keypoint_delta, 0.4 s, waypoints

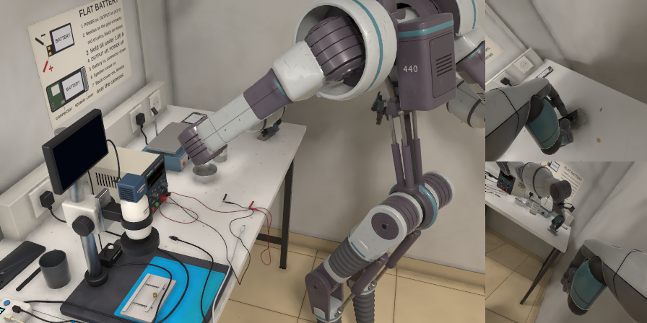R 528 796 1563, -24 97 9, -91 -26 33, 0, tips 29 54 100, 26 60 154, 8 54 93. L 92 849 1575, 1 100 0, 81 0 -59, 0, tips 24 -42 133, 27 -70 135, 9 -55 83. Base. Camera 872, 0 53 85, 100 0 0

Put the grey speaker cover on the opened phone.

R500500500t500501499i499500500m500500500 L500483500504500497496500503t501496499i501504499m500500499 B500500500
